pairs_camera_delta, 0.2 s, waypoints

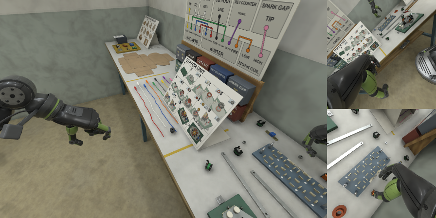R 556 160 501, 29 91 29, -52 -10 85, 44, tips 15 17 125, 24 76 126, 6 76 125, -9 40 66, -22 39 59. L -221 101 458, 0 76 65, -96 17 -20, 37, tips 15 -11 114, 15 -83 115, 6 -43 74, -10 -40 66, -21 -39 60. Base. Head 6 41. Camera 1383, 0 -75 -66

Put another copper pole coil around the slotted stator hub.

R: position x=+65 y=+29 z=+4 rotation rx=-0.1 ry=+12.6 rz=+10.8 grip=-1 thumb thumb_x=+0 thumb_y=+0 thumb_z=+0 index index_x=+0 index_y=+0 index_z=+0 middle middle_x=+0 middle_y=+0 middle_z=+0 ring ring_x=+0 ring_y=+0 ring_z=+0 little little_x=+0 little_y=+0 little_z=+0 | L: position x=+0 y=+0 z=+0 rotation rx=+0.0 ry=+0.1 rz=-0.2 grip=+1 thumb thumb_x=+0 thumb_y=+0 thumb_z=+0 index index_x=+0 index_y=+1 index_z=+0 middle middle_x=+0 middle_y=+0 middle_z=+0 little little_x=+0 little_y=+0 little_z=+0 | base forward=+1 left=+0 turn_left=+0.0 | head pan=+0.1 tilt=+0.0
